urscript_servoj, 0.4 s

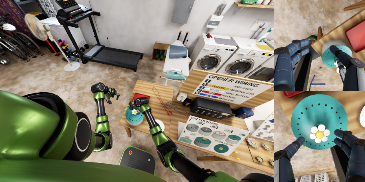R joints -41 15 83 26 -68 138, 456 164 162, 0 0 -100, -17 -99 0, 69, tips 0 -44 146, 12 43 147, -12 43 147. L joints 30 2 115 38 -99 122, 458 366 248, 0 0 -100, 77 -64 0, 48, tips 0 33 145, 12 -32 147, -12 -32 147. Torso joints 801. Base. Camera 104 25 979, 57 19 -80, 31 -95 0
servoj([-0.7153, 0.2693, 1.4534, 0.4535, -1.1883, 2.4027]) # right
rq_move(116) # right
set_thumb([0.000, -0.044, 0.146]) # right
set_index([0.012, 0.043, 0.147]) # right
set_middle([-0.012, 0.043, 0.147]) # right
servoj([0.5320, 0.0355, 2.0110, 0.6597, -1.7284, 2.1257]) # left
rq_move(158) # left
set_thumb([0.000, 0.033, 0.145]) # left
set_index([0.012, -0.032, 0.147]) # left
set_middle([-0.012, -0.032, 0.147]) # left
set_torso([0.801])
set_base([0.000, 0.000, 0.0000])

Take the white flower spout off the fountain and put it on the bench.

servoj([-0.7150, 0.2670, 1.3920, 0.4659, -1.1288, 2.3703]) # right
rq_move(114) # right
rq_move(157) # left
set_thumb([0.000, 0.034, 0.145]) # left
set_index([0.012, -0.031, 0.147]) # left
set_middle([-0.012, -0.031, 0.147]) # left
set_base([0.000, 0.000, -0.0002])
